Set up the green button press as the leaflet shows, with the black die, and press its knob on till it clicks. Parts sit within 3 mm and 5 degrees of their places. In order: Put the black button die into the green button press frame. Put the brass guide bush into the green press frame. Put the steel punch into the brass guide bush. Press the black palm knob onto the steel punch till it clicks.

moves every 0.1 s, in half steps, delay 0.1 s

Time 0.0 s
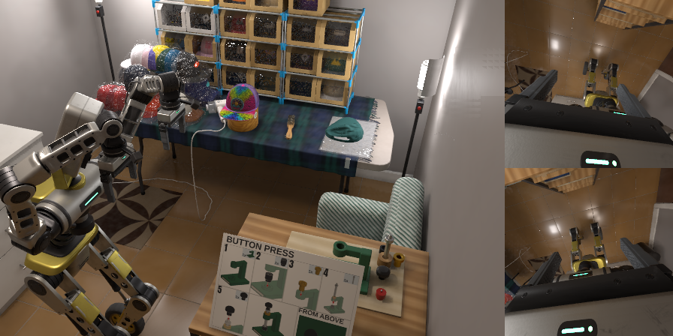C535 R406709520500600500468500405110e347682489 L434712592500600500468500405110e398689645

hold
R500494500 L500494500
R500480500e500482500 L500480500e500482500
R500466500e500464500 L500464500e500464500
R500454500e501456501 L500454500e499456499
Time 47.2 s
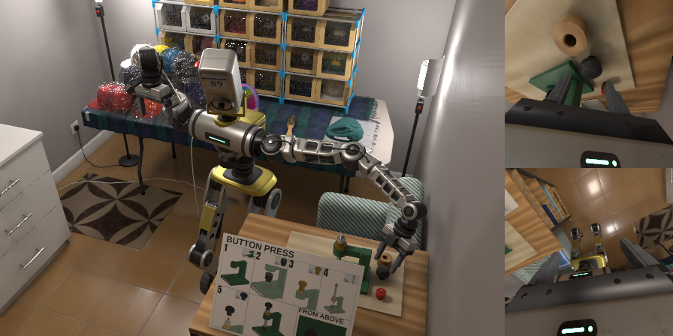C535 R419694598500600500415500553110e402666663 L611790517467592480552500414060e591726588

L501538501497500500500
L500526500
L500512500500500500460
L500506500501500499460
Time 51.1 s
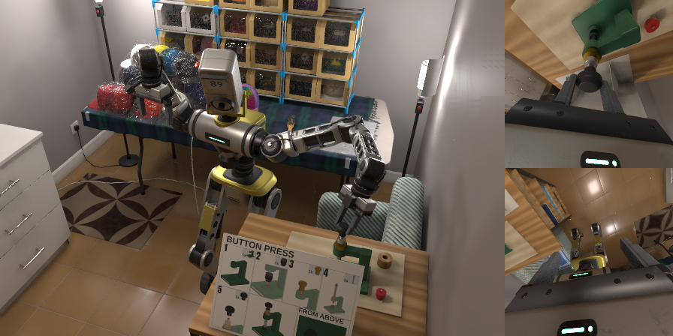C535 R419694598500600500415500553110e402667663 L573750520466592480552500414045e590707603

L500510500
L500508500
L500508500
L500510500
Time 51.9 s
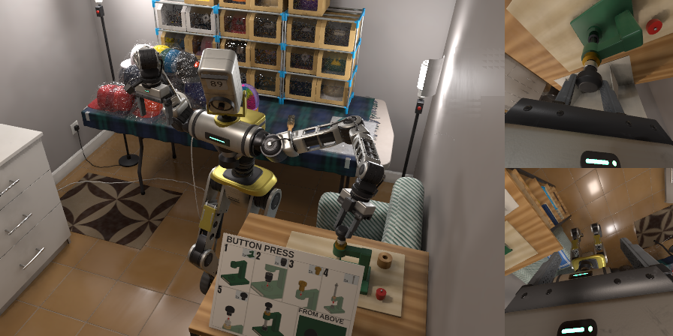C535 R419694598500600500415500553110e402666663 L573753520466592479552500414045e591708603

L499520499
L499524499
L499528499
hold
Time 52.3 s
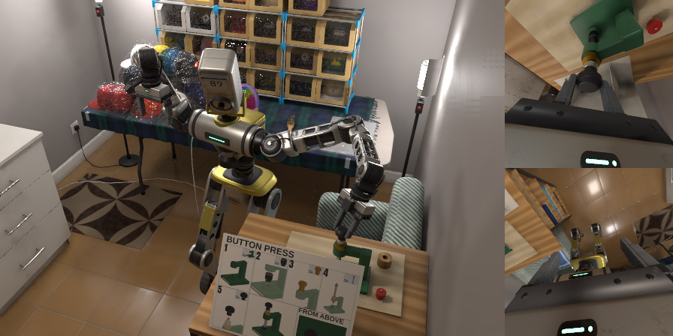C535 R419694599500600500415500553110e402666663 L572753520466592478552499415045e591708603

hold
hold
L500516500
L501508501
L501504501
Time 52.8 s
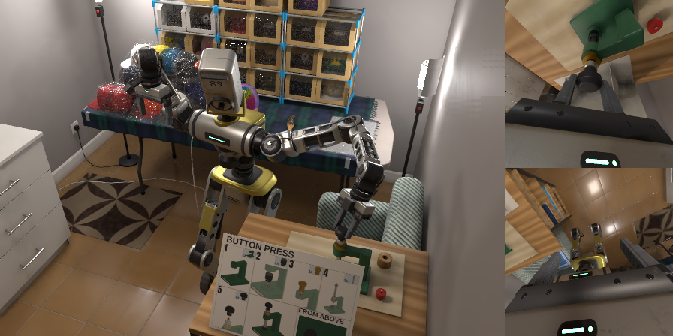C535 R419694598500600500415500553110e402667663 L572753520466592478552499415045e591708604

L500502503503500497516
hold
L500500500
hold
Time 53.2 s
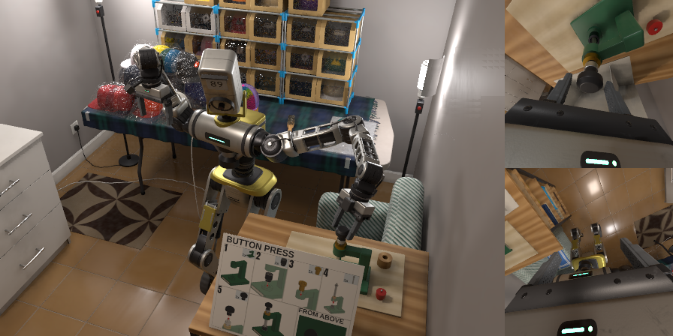C535 R419694598500600500415500553110e402667663 L572754520467592479552500415061e591708604

L500496500
L500476500
L498452504500500500510
L491432519
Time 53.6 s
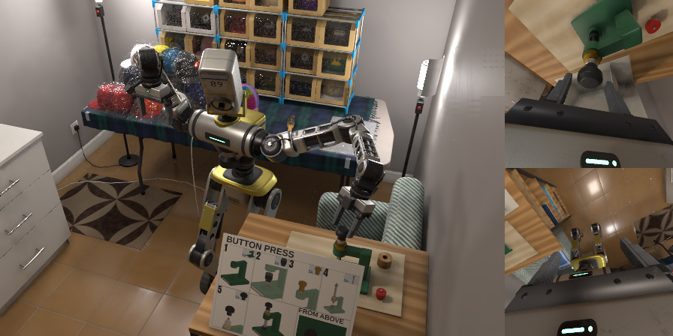C535 R419694598500600500415500553110e402667663 L572750520467592480552500414061e590707603

L480426537
L469440552
L466460558
L472476547e502500538
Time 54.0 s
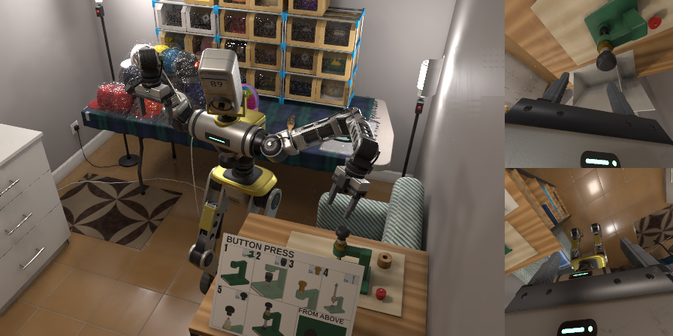C535 R419694598500600500415500553110e402666663 L567736529467592479552499415071e589702609

L483486532e509516522
L492496515
hold
hold
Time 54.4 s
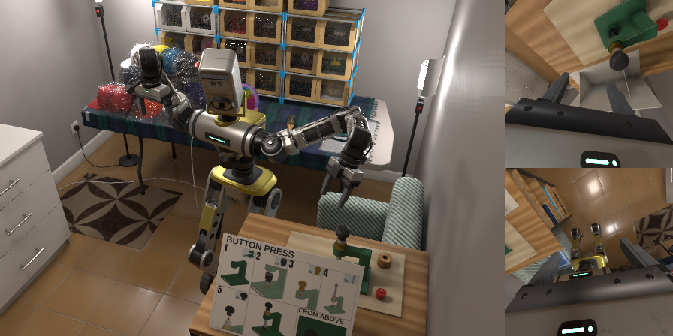C535 R419694598500600500415500553110e402666663 L564733535467592479552499415071e590703615

hold
hold
hold
hold
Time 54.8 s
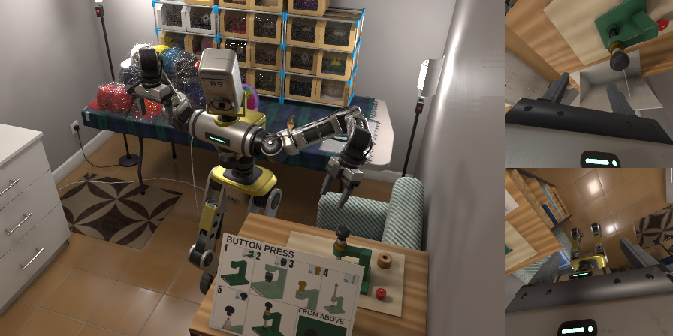C535 R419694598500600500415500553110e402666663 L564733535467592480552500415071e590703615

hold
hold
hold
hold
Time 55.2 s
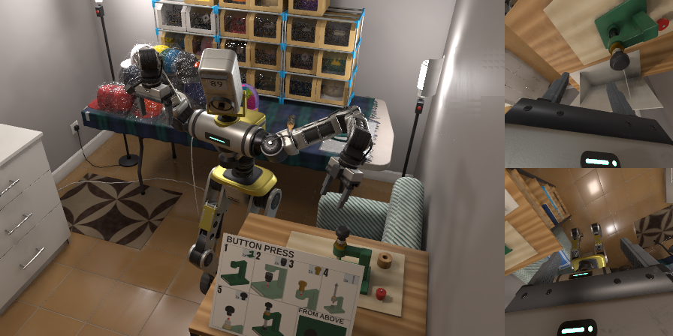C535 R419694598500600500415500553110e402666663 L564733535467592480552500415071e590703615

done
